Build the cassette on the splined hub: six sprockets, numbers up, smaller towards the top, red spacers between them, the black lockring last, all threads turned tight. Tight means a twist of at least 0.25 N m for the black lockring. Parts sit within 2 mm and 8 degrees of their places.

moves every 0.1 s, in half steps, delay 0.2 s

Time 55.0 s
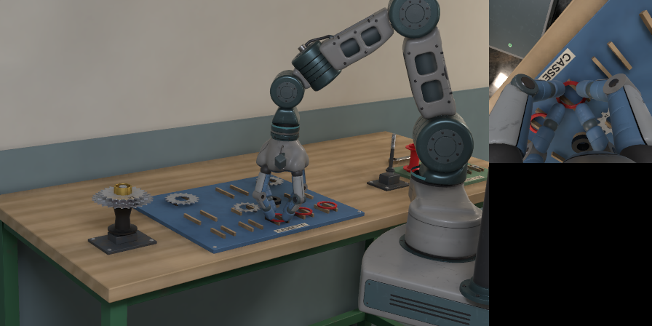C517 R528646657500600500438500579026t500477657i523500657m500523658r477500658e586538649

Rt500501500i499500500m500499500r501500500
Rt500504498i495500498m500494497r505500497
Rt500507496i491500495m500489494r510500494
Rt500508496i489500495m500488494r512500494
hold
Ri489500495
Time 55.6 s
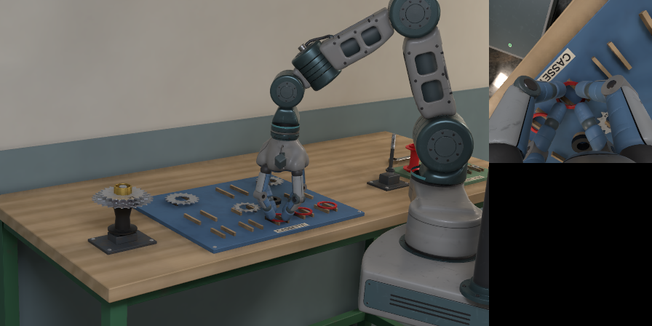C517 R528646657500600500438500579024t500479658i522500658m500522658r479500658e586538649

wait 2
R496490499
R489476496
R473460487
R457452480
R439448474
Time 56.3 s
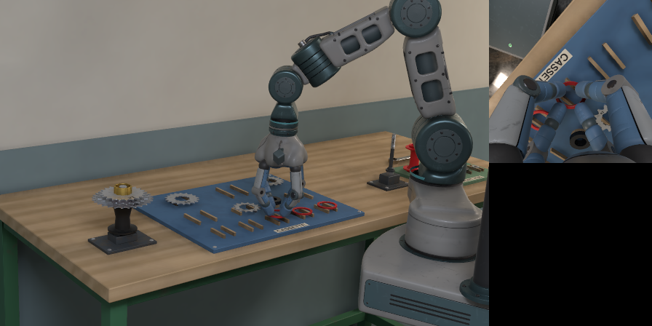C517 R527643656500600500438500579024t500479658i522500658m500522658r479500658e587538649

R426448469
R417454464
R415458463
R412462461
R412466461
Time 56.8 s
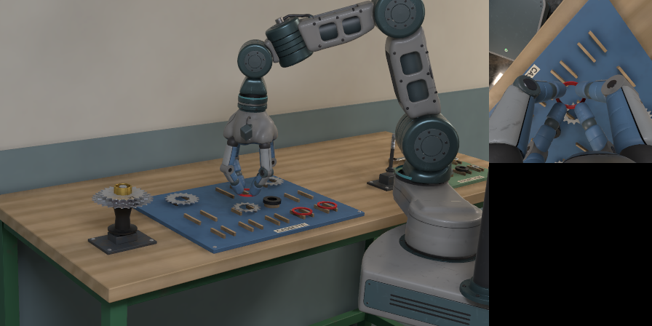C517 R508629648500600500438500579024t500479658i522500658m500522658r479500658e578538647

R410470462500500500500
R410472462
R410474460
R410478460
R408482460
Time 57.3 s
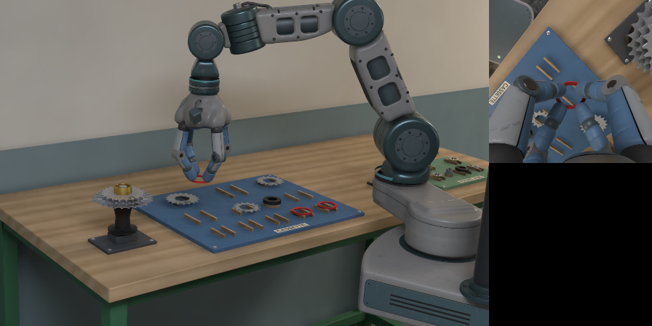C517 R484621638501600500438500579024t500479658i522500658m500522658r479500658e557543643

R408486460e414540471
R412492461
R421498465
R435504471
R448508476
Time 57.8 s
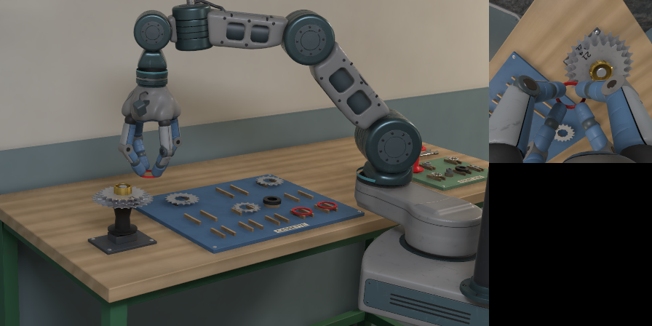C517 R460617628501600500438500579024t500479658i522500658m500522658r479500658e534552635

R467512487
R482514492
R493508497
hold
hold
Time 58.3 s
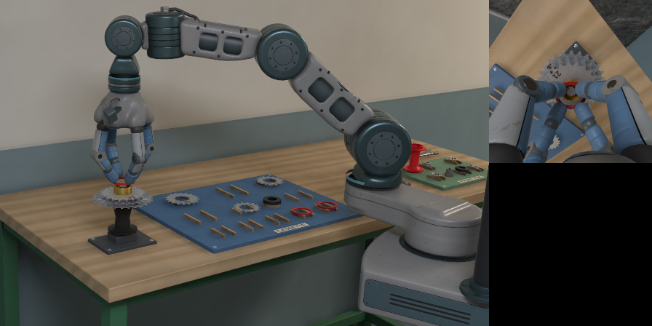C517 R450619623500600500438500579024t500479658i522500658m500522658r479500658e522558630

hold
R500502500
R500506500
R500508500
R500508500
R500510500
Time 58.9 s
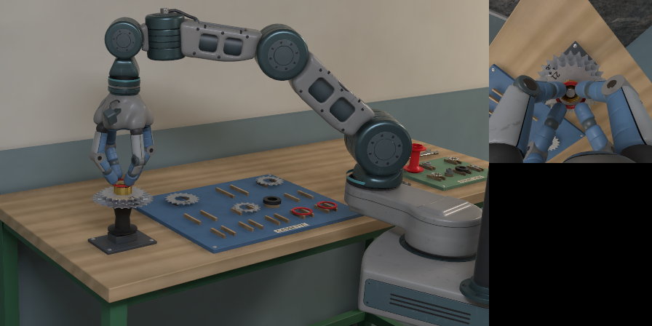C517 R450620623500600500438500579024t500479658i522500658m500522658r479500658e522558630

R500510500
R500506500
R500504500
hold
hold
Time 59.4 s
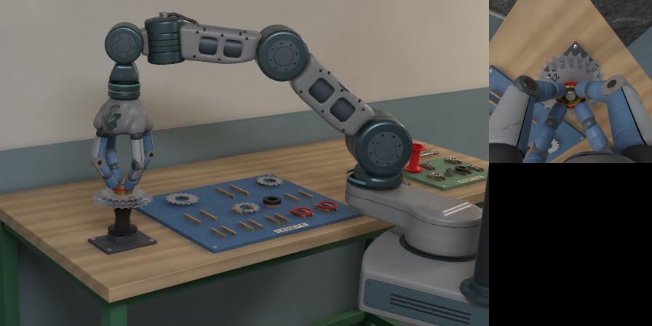C517 R450622623500600500438500579024t500479658i522500658m500522658r479500658e522559630

Rt500505497i492500496m500491495r509500496
Rt500495499i502500498m500502498r497500498
Rt500484500i515500500m500515500r485500500
R500498500t500481500i519500500m500520500r480500500
Ri516500501m500517501r483500501
Rt500494500
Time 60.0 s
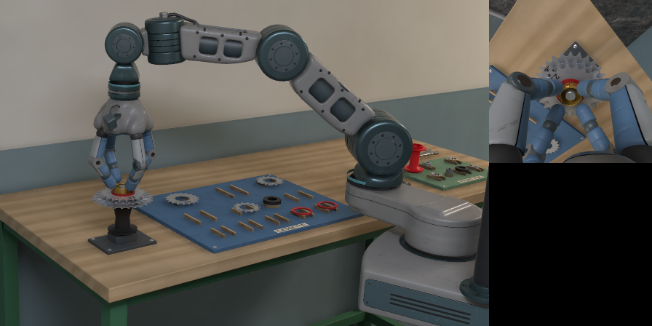C517 R450622623500600500438500579040t500469657i529500657m500528657r472500657e522559630

hold
Rr499500500
hold
R500496500
R503490504
R504480509
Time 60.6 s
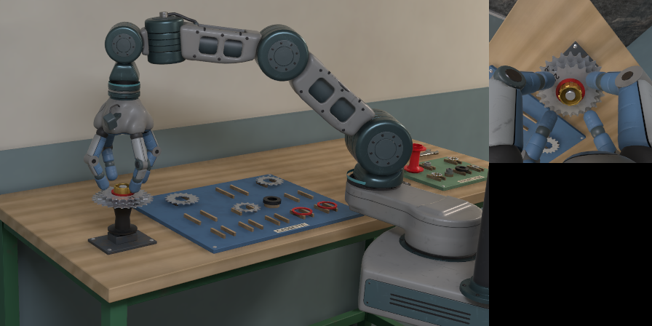C517 R450622623500600500438500579063t500459657i541500657m500541658r459500658e522559630

R512476526e510498516
R523480550500502500500e522488528
R532490577500504500500e535478540
R537500588500506500500
R540510592500506500500
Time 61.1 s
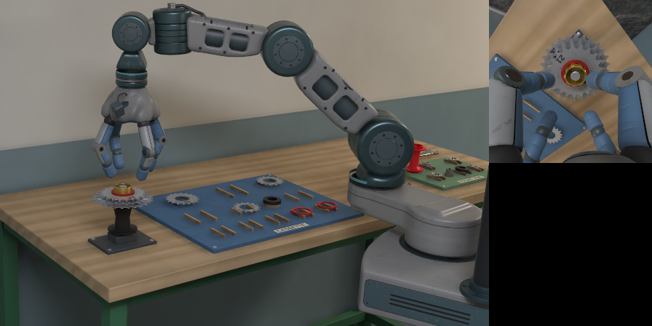C517 R453617631500600500439500579063t500459657i541500657m500541658r459500658e524557633

R542514591500506500500
R539518590500506500500
R539522588500506500500
R539528588500506500500
R538534586500506500500
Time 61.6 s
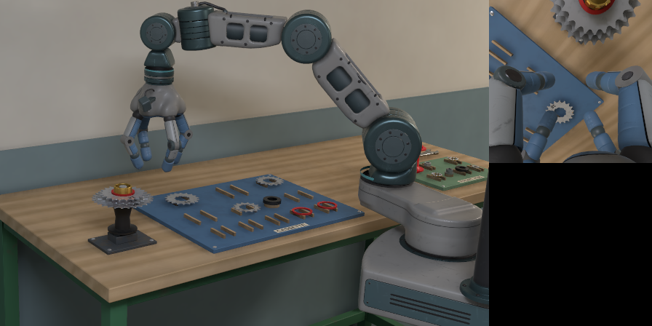C517 R464621655500600500443500582063t500459657i541500657m500541658r459500658e535553645

R535542580500506498500
R531546571500506500500
R524548556500506500500e512516530
R516546539502506500500e506520521
R509540523502506500500e501514512
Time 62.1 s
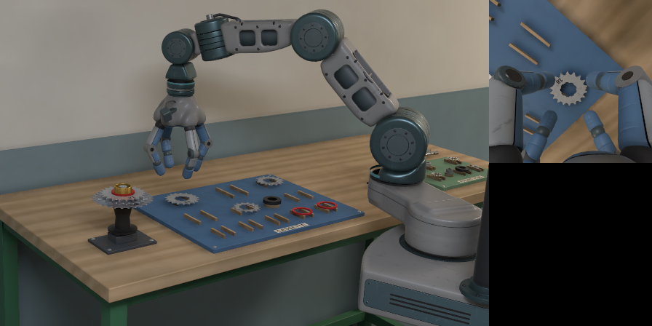C517 R474631676500600500448500586063t500459657i541500657m500541658r459500658e541553656

R504528509500504500500
R503516504
R500508502500502500500
hold
hold
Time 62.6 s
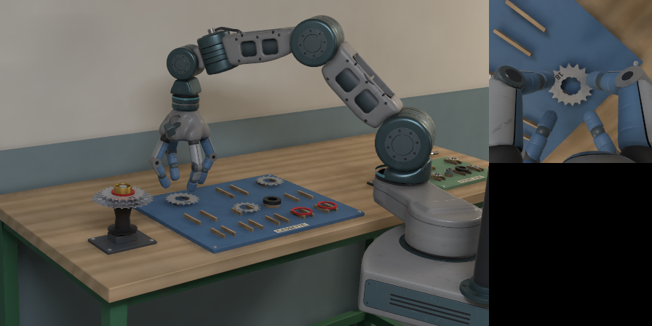C517 R475640681500600500451500587063t500459657i541500657m500541658r459500658e542556659

hold
R500512500
R500524500
R500530500
R500526500
R500520498
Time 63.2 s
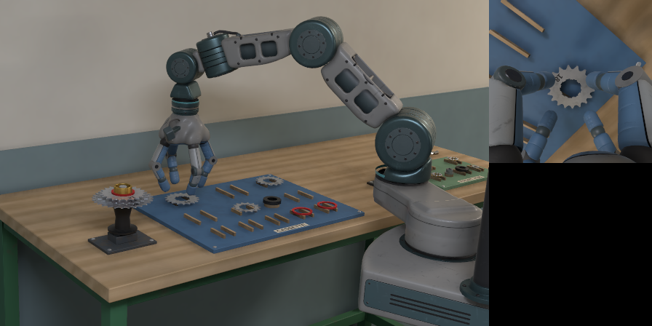C517 R475642681500600500452500587063t500459657i541500657m500541658r459500658e541557660

R500512500
R500506500
hold
hold
Rt500505500i495500500m500495500r505500500
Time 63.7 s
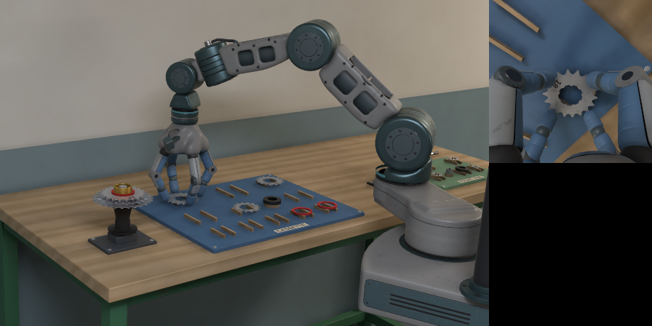C517 R475647681500600500452500587063t500459657i541500657m500541658r459500658e540559660

hold
Rt500505500i495500500m500495500r505500500
Rt500505500i495500500m500495500r505500500
Rt500499500i499500500m500495500r505500500
Rt500501500i499500500m500499500r501500500
Rt500504499i494500498m500494498r506500498
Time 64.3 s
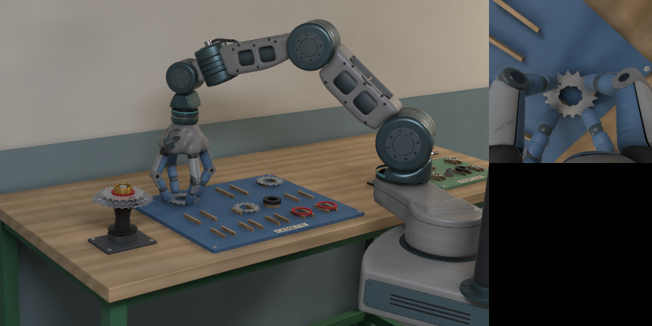C517 R475647681500600500452500587053t500464658i536500658m500536658r464500658e540558660

Rt500508497i489500496m500489496r511500496
Rt500508497i488500496m500488496r512500496
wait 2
R500488498
R497472495
R492450483500498500500
R485438468500496500500
R477432448500496500500
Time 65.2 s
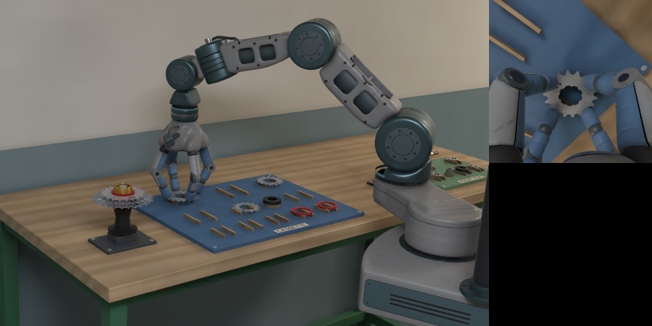C517 R475644680500600500452500587053t500464657i536500658m500536658r464500658e541557659

R469432431500496500500
R465438420500494500500
R464448414500494500500
R463458410500494500500
R460464408500494500500e467508458
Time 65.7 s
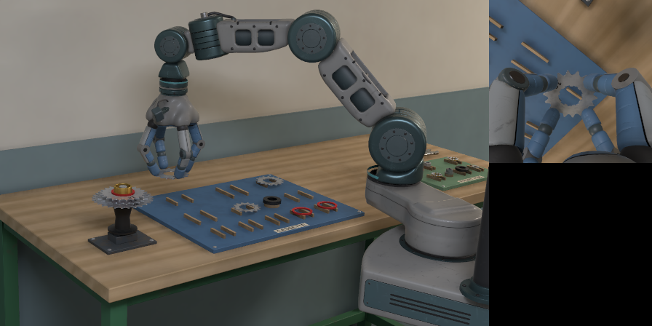C517 R468627665500600500448500585053t500464657i536500658m500536658r464500658e539553651

R458470407500494500500
R460476406500494500500
R460484408500494500500
R464492416
R469502431500496500500
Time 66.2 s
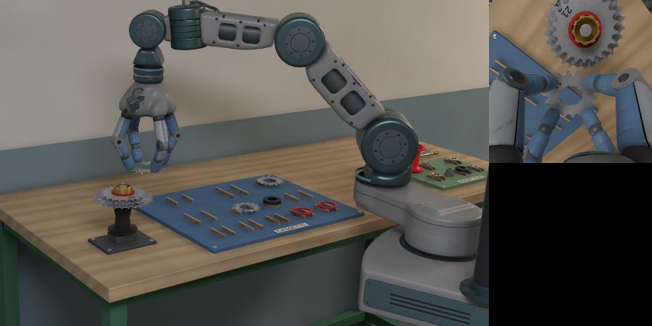C517 R458617641500600500443500582053t500464657i536500658m500536658r464500658e530554639

R476510446500494500500
R485514466500494500500
R493516485
R499510496498498500500
hold
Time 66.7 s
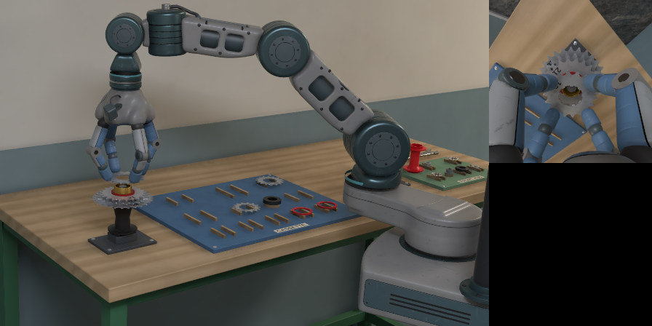C517 R450618624500600500440500580053t500464657i536500658m500536658r464500658e522557629

hold
hold
hold
R500502500
R500506500
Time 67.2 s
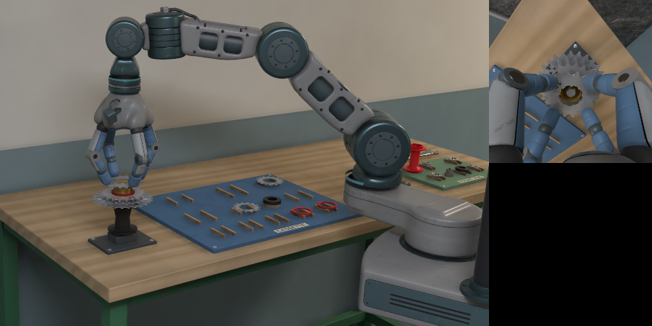C517 R450620623500600500439500579053t500464657i536500658m500536658r464500658e522557630

R500510500
R500510500
R500508500
R500508500
R500508500
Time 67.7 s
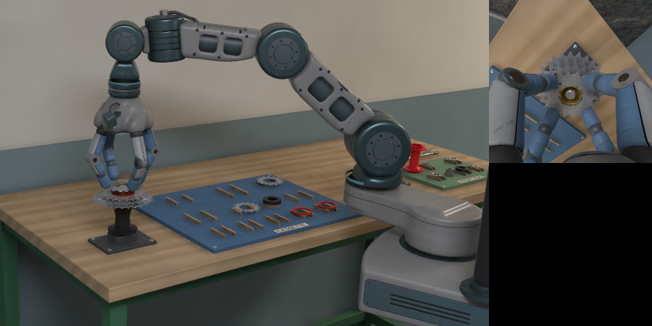C517 R450622623500600500439500579053t500464657i536500658m500536658r464500658e522558630

R500508500
R500508500
R500508500
hold
hold
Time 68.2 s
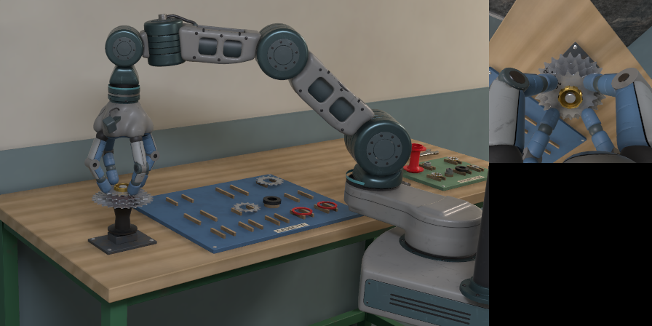C517 R450624623500600500439500579053t500464657i536500658m500536658r464500658e522558630

hold
R500498500t500505498i492500497m500492497r508500497
R500496500t500499500i499500499m500499499r500500499
R500492500t500496500i504500500m500505500r495500500
R502480502t500495500i505500500r494500500
R509472504t500506500i495500500m500496500r504500500
R534472517t500502500i498500500m500497500r503500500
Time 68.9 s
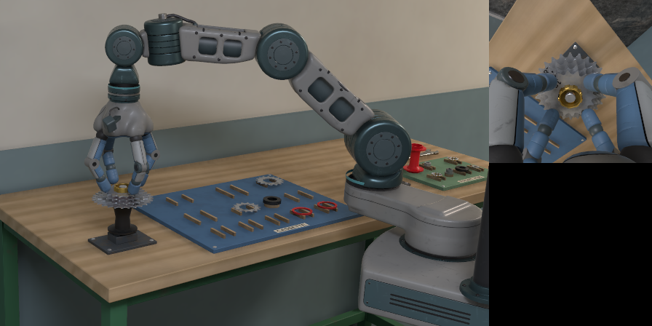C517 R450623623500600500439500579057t500461657i538500657m500538658r462500657e522558630

R564478534t500504499i493500498m500492498r508500498
R585486544t500505500i495500500m500495500r505500500
R591496546
R594504548m500497501r503500501e592468540
R594506550t500504500i496500500m500496500r504500500
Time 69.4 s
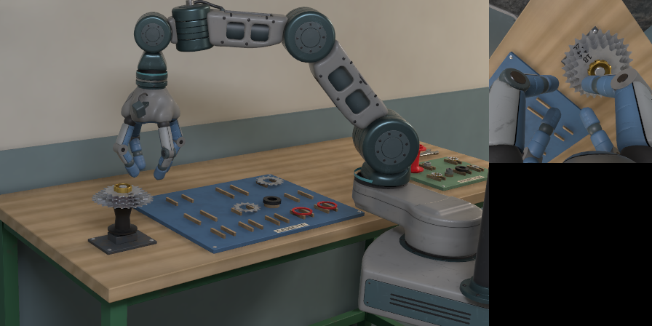C517 R464618630500600500439500579046t500467657i532500657m500532657r468500657e534550635

R594508550t500504500i496500500m500496500r504500500
R593510546t500502499i497500499m500496499r504500499
R594512548t500505498i492500497m500491497r508500497
R594512548t500501500i499500500m500498500r502500500
R592516548t500503500i496500499m500495499r504500499
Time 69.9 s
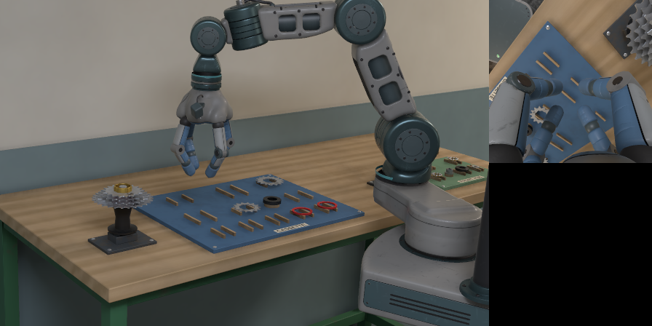C517 R490620643499600500439500579035t500473657i528500657m500527657r473500657e559542644

R591518546t500505498i493500497m500493497r507500497
R594520548t500499501i502500501m500503501r497500501
R594522548i504500502
R591526546
R587528545
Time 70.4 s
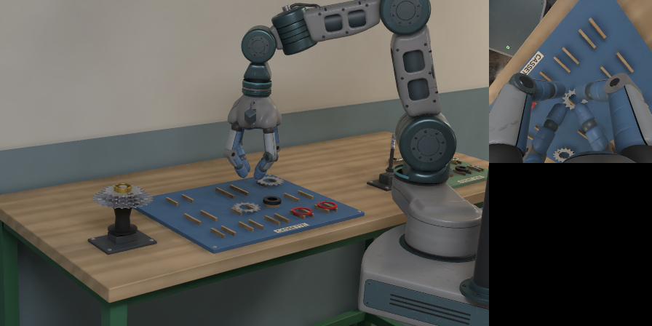C517 R515625656500600500439500579026t500476656i523500655m500522656r478500655e581537648

R582532542
R573536538502498500500
R560536530
R543534522
R525528513
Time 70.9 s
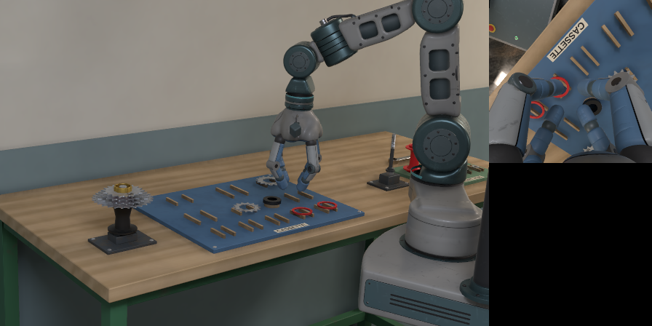C517 R537633667499600500438500579033t500474657i527500657m500526657r473500657e598535649

R511522506
R503512504
hold
hold
hold
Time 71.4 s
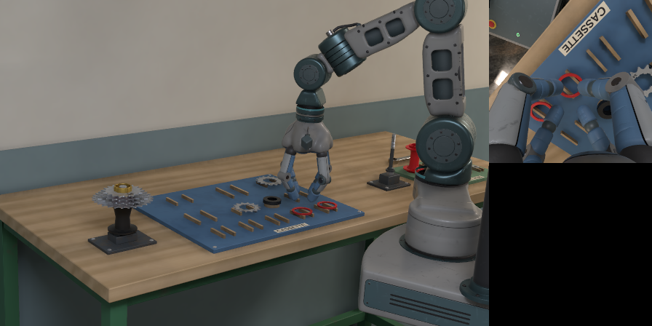C517 R542639669500600500438500579033t500474657i527500657m500526657r473500657e600535649

R500512498
R500524498
R500528498
R502526500
R502520500
R500514500
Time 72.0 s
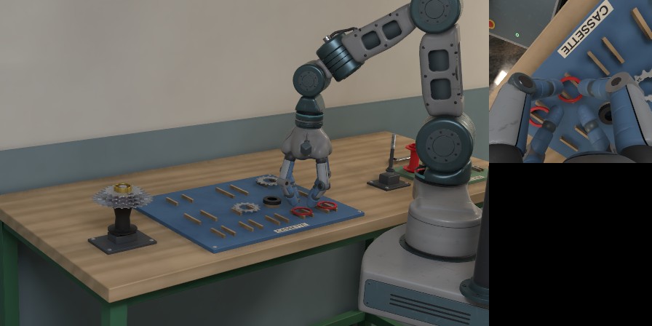C517 R542643669500600500438500579033t500474657i527500657m500526657r473500657e597536650

hold
hold
Rt500505500i496500500m500496500r504500500
hold
Rt500505500i496500500m500495500r504500500
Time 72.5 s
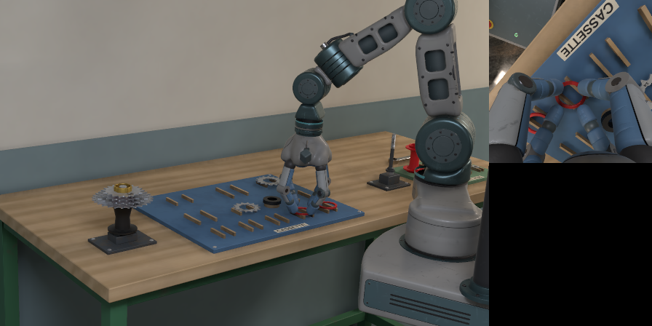C517 R542646669500600500438500579033t500474657i527500657m500526657r473500657e595536651

Rt500505500i496500500m500495500r504500500
Rt500505500i496500500m500495500r504500500
Rt500500499i501500500m500500499r504500500
Rt500500499m500500499r502500500
Rt500506498i494500498m500493497r504500498
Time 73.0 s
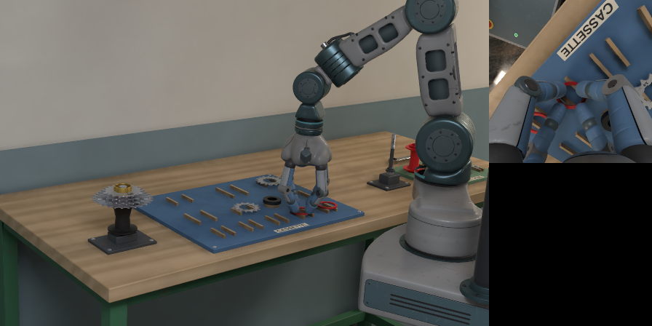C517 R542646669500600500438500579024t500479658i523500658m500523658r479500657e595536650

Rt500509497i489500496m500488496r508500496
Rt500508497i490500496m500489496r507500496
Ri490500496
Rm500488495
hold
Rr508500497
Ri489500496
R500500500t500508496i489500495r509500496
R495490497t500509496i488500494m500486494r510500495
R489476494
R470462486i487500494
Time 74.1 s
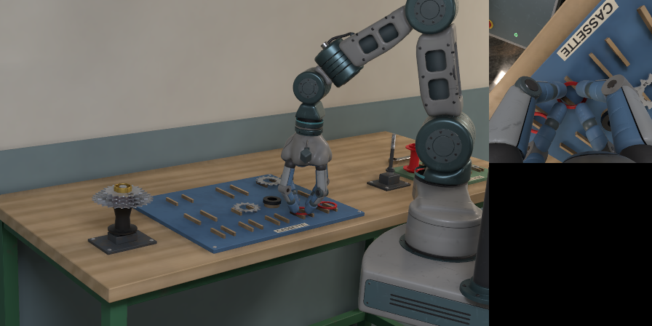C517 R542646669500600500438500579024t500480658i523500658m500523658r479500657e596536650

R452454475
R433450465
R422452459
R413456457
R411462455e436512497
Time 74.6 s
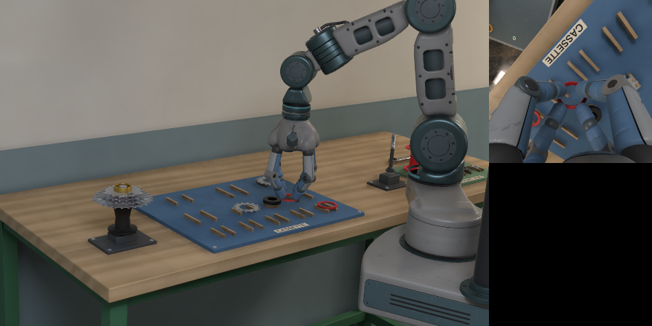C517 R532636664500600500438499579024t500480658i523500658m500523658r479500657e593536649

R411466453
R411468453
R408470452
R408474452
R409476454
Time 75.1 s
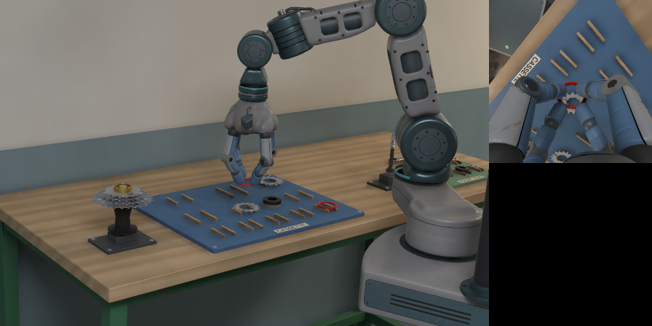C517 R508626652500600500438500579024t500480658i523500658m500523658r479500657e577538648

R407478454
R406480452
R406482452
R406486452
R408490452
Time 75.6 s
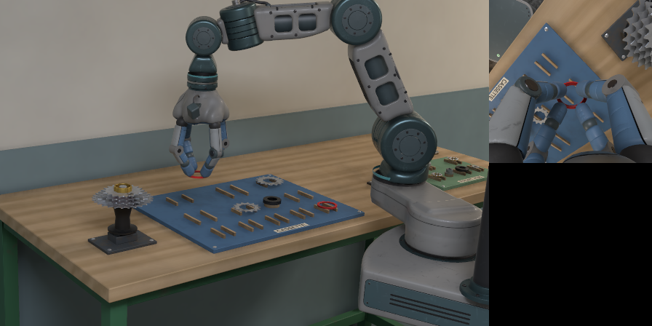C517 R483619640500600500438500579024t500480658i523500658m500523658r479500657e554543642

R411496453e415542467
R418500458
R431504465
R447508472
R466512483
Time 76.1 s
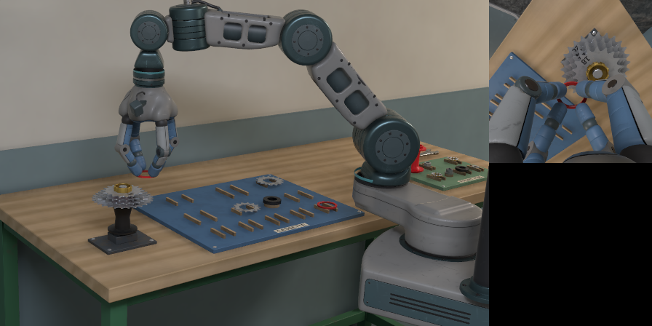C517 R459617627501600500438500579024t500480658i523500658m500523658r479500657e530553633

R482512492
R493508495
hold
hold
hold
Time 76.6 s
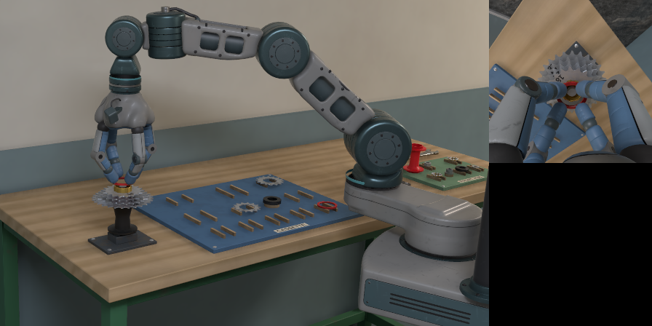C517 R450619623500600500438500579024t500480658i523500658m500523658r479500657e522557629

R500502500
R500504500
R500508502
R500510500
R500510500
R500510500
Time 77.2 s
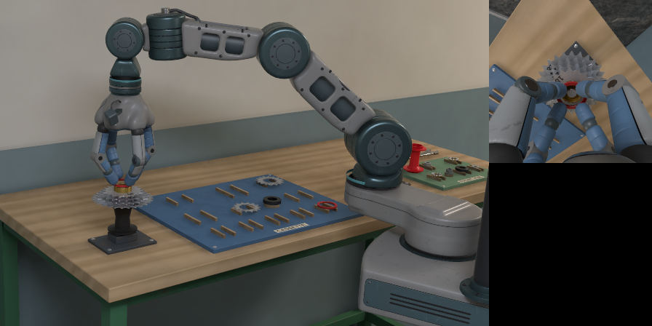C517 R450620623500600500438500579024t500480658i523500658m500523658r479500657e522557629

R500508500
hold
hold
hold
Rt500507497i490500495m500488495r508500496
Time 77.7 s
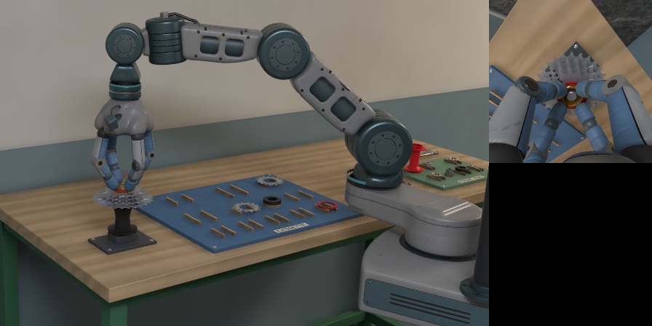C517 R450622623500600500438500579024t500480658i523500658m500523658r479500657e522558629

R500498500t500497499i500500498m500499498r498500499
Rt500486499i511500499m500510499r487500500
Rt500483500i515500500m500515499r483500501
Rr485500501
Rm500508500
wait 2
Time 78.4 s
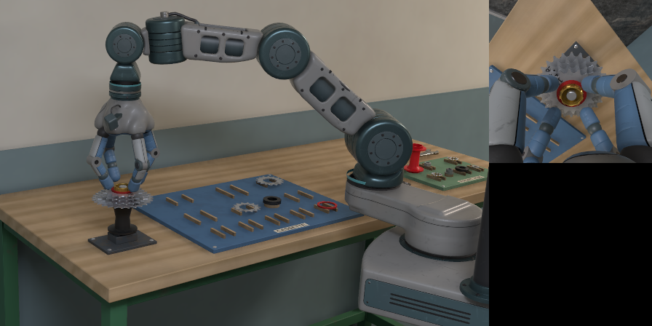C517 R450622623500600500438500579052t500464658i535500657m500535657r466500657e522558629

hold
R500496500
R505490503
R509480512
R523478530
R540482555
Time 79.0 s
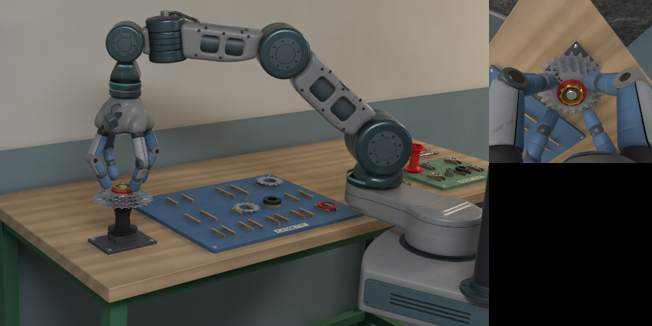C517 R450621623500600500438500579056t500462658i538500657m500538657r462500657e523557630

R556490574
R565496585
R567500588e564480552
R568502590
R568506592
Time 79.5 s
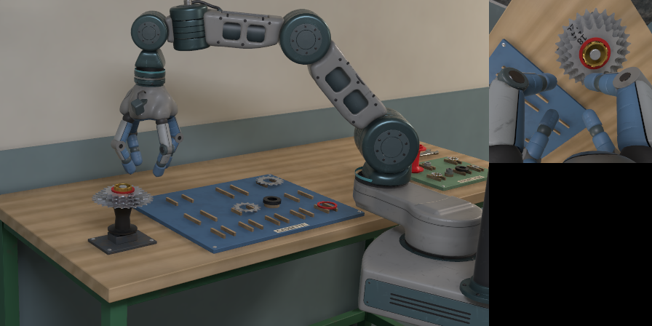C517 R462618638500600501438499579056t500462658i538500657m500538657r462500657e534551638

R568508590
R568510590
R567510588
R566512588
R567514588
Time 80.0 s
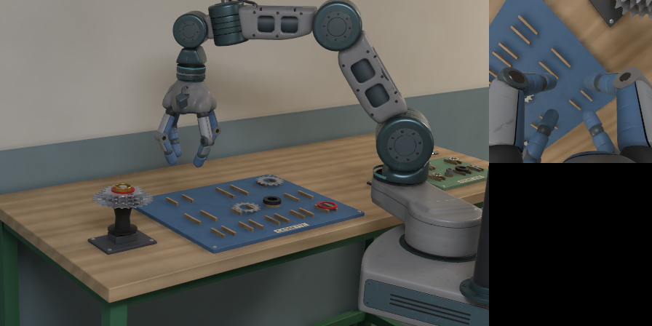C517 R480620662500600500438500579056t500462658i538500657m500538657r462500657e552546650

R568516590e546502535
R568516590
R566518588
R565522586
R566524588
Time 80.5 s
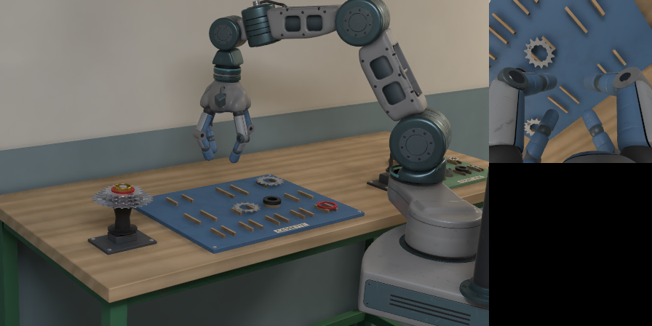C517 R499623686500600500438500578056t500462658i538500657m500538657r462500657e565545659

R567526588
R562530583
R557532576
R548534565
R539534551
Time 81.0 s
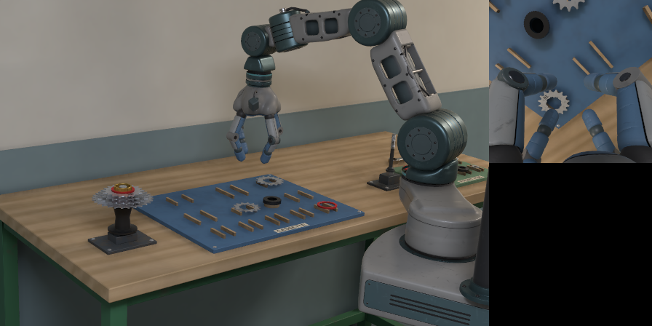C517 R516630709500600500438500579056t500462658i538500657m500538657r462500657e573546668

R527530533
R514524518e505514515
R506516507
R500508502
hold
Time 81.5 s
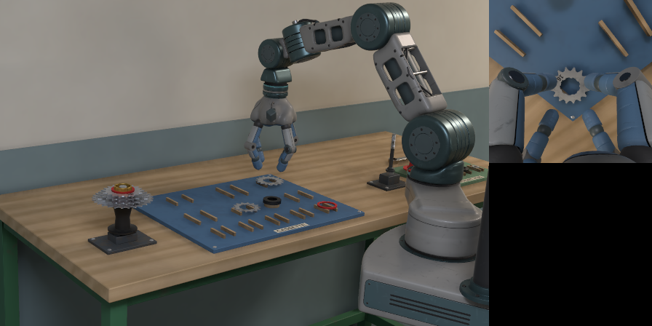C517 R526639721500600500438500578056t500462658i538500657m500538657r462500657e576550675

hold
hold
R500512500
R500524500
R502530500
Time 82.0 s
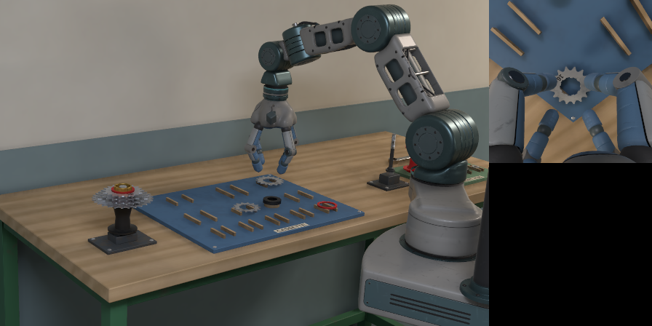C517 R526640722500600500438500579056t500462658i538500657m500538657r462500657e576550675

R502526500
R500520500
R498512500
R500506500
hold
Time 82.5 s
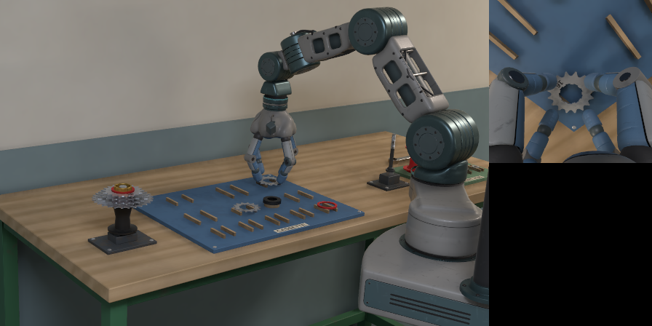C517 R526646722500600500438500579056t500462658i538500657m500538657r462500657e575552677

hold
Rt500506500i495500500m500495500r505500500
hold
Rt500506500r505500500
Rt500506500i495500500m500499500r505500500
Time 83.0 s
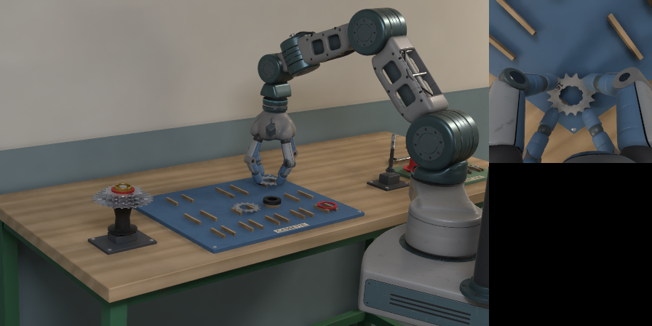C517 R526647722500600500438500579051t500465658i536500657m500536657r464500657e574552677

Rt500506500i495500500m500501500r505500500
Rt500503500i501500500r505500500
Rt500503499i496500499m500496499r503500499
Rt500506497i491500497m500491497r508500497
Rt500508496i487500495m500487496r511500495
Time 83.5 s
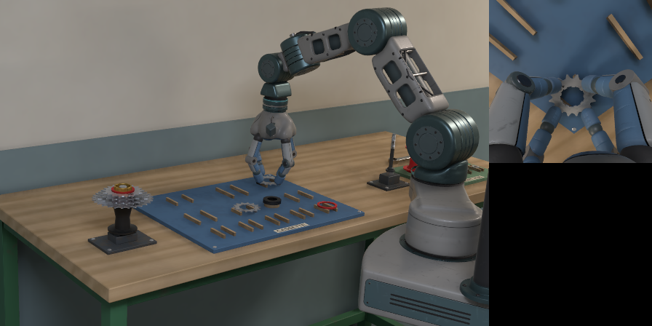C517 R526647722500600500438500579046t500470658i534500658m500535658r469500658e574552677

hold
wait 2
R497490495
R491476488
R478464472
R466458456
